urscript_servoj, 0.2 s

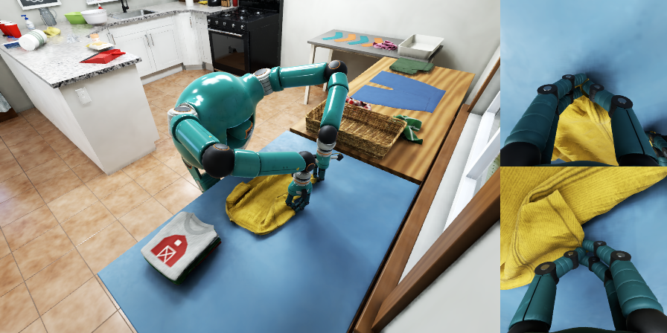R joints 119 47 -97 94 99 -71 14, 519 -74 801, -1 -2 -100, 56 83 -2, 0, tips 0 -5 146, 12 5 148, -12 -3 145. L joints 127 54 -110 103 -77 63 21, 497 124 803, -1 3 -100, 68 -73 -3, 0, tips 0 6 147, 12 -4 148, -12 -6 148. Torso joints 387. Base. Camera 822 -640 1574, -52 54 -66, 73 68 -3
servoj([2.0750, 0.8256, -1.6915, 1.6340, 1.7193, -1.2444, 0.2357]) # right
rq_move(255) # right
set_thumb([0.000, -0.005, 0.146]) # right
set_index([0.012, 0.005, 0.148]) # right
set_middle([-0.012, -0.003, 0.145]) # right
servoj([2.2122, 0.9495, -1.9139, 1.7917, -1.3504, 1.1000, 0.3650]) # left
rq_move(255) # left
set_thumb([0.000, 0.006, 0.147]) # left
set_index([0.012, -0.004, 0.148]) # left
set_middle([-0.012, -0.006, 0.148]) # left
set_torso([0.387])
set_base([0.000, 0.000, 0.0000])

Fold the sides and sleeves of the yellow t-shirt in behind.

servoj([2.0827, 0.8305, -1.6809, 1.6144, 1.7310, -1.2527, 0.2527]) # right
set_thumb([0.000, 0.020, 0.129]) # right
set_index([0.012, -0.019, 0.135]) # right
set_middle([-0.012, -0.019, 0.135]) # right
servoj([2.2214, 0.9659, -1.9115, 1.7794, -1.3360, 1.1059, 0.4327]) # left
set_thumb([0.000, -0.021, 0.130]) # left
set_index([0.012, 0.019, 0.135]) # left
set_middle([-0.012, 0.017, 0.136]) # left
set_base([0.000, 0.000, 0.0001])
